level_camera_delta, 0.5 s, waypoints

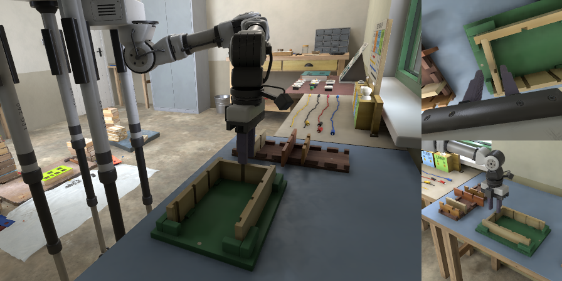R 70 241 544, -1 100 1, -47 0 -88, 32. Base. Camera 320, -2 35 94, 100 4 0

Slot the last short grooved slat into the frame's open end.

R523485578500571500500 B500500500
